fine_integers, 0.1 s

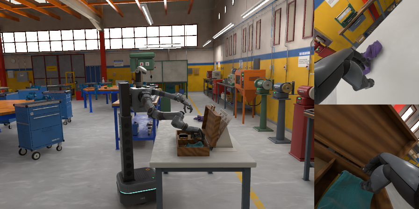R 315 -898 889, 34 -18 -92, 81 -44 39, 26, tips 17 25 123, 25 68 124, 6 68 125, -13 40 66. L 693 150 903, 4 -3 -100, -82 57 -5, 39, tips 17 -19 124, 26 -75 125, 6 -75 125, -13 -40 67. Base. Camera -480 -2454 1429, 28 95 -15, 96 -29 -3
31474,-89784,88901,23911,14297,2930,2644,1669,2521,12346,2547,6834,12436,560,6795,12468,-1313,4041,6639,69285,15037,90269,-14367,27660,-706,3946,1668,-1894,12361,2608,-7489,12469,560,-7492,12468,-1307,-3983,6655,0,0,0

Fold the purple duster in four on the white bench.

31220,-89235,90871,23937,14441,2950,2647,1680,2512,12343,2520,6846,12433,560,6805,12465,-1333,4122,6643,69274,15036,90278,-14366,27659,-711,3974,1676,-1868,12363,2562,-7500,12466,560,-7499,12464,-1332,-3967,6670,8,0,2
